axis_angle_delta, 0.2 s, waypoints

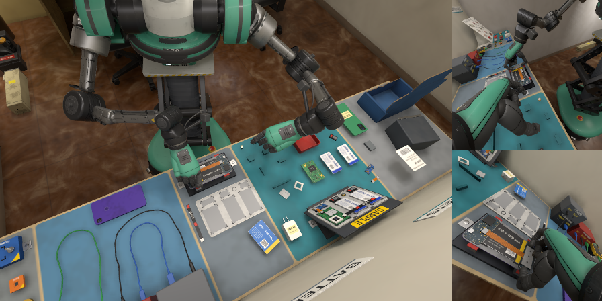R 497 44 29, 0 0 -100, 93 36 0, 31, tips 15 15 107, 16 79 108, 6 44 74, -10 40 66, -22 39 60. L 410 286 107, -36 -15 -92, -37 93 -1, 49, tips 15 -3 124, 15 -90 125, 6 -44 74, -10 -40 66, -21 -39 60. Base. Camera 800 84 754, -47 9 -88, 9 99 6

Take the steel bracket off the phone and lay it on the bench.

right position: 0.0 0.0 -0.1; rotation: 0.55 -0.83 0.08 0.1; gripper: 3.0; thumb: 0.1 0.2 0.0; index: 0.1 -0.3 -0.1; middle: 0.0 0.0 0.0; ring: 0.0 0.0 0.0; little: 0.0 0.0 0.1
left position: 0.0 0.0 0.0; gripper: 4.8; thumb: 0.0 0.0 0.0; index: 0.0 0.0 0.0; middle: 0.0 0.0 0.0; ring: 0.0 0.0 0.0; little: 0.0 0.0 0.0
base: 0.0 0.0 0.0
